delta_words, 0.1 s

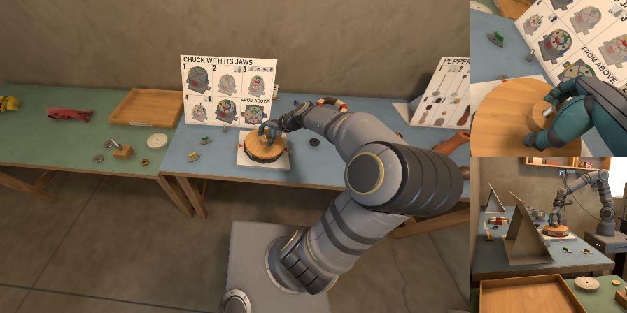R 124 504 461, -19 98 -10, -42 1 91, 55, tips 13 5 105, 18 73 106, 3 73 105. Base. Camera 1430, 0 81 59, 100 0 0

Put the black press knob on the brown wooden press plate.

R right 0 open 7t500497500i500504500m501504500 B500500500
